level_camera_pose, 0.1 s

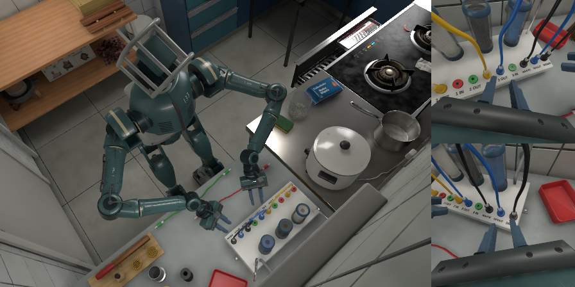R -14 1307 337, 62 73 -29, -36 -6 -93, 29. L 122 1309 446, 16 73 -66, -98 7 -17, 29. Base. Camera 1424, -4 87 49, 100 5 0
R497827334562573471464494407029 L530827362516573434402507483029 B500500500

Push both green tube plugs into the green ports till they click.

R490822335553581475474488404029 L527824366515582444401513493029
